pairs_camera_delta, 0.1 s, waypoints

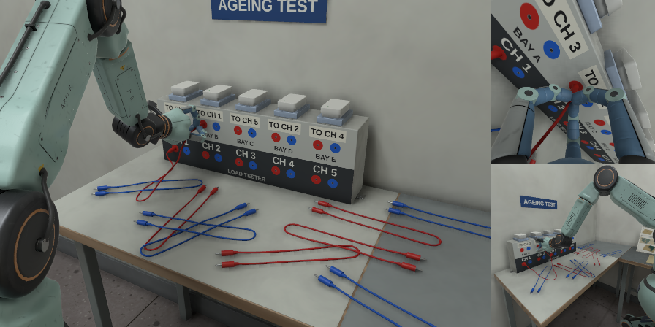R -134 -106 1147, 48 -9 87, 82 -32 -48, 1, tips 0 -10 132, 4 3 129, -10 6 132. Base. Camera 546, -3 -90 -43

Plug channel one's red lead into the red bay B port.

position x=+0 y=+0 z=-3 rotation rx=+0.7 ry=+0.5 rz=+0.0 grip=+6 thumb thumb_x=+0 thumb_y=+17 thumb_z=-12 index index_x=-16 index_y=-10 index_z=-14 middle middle_x=+23 middle_y=-14 middle_z=-20 | base forward=+0 left=+0 turn_left=+0.0
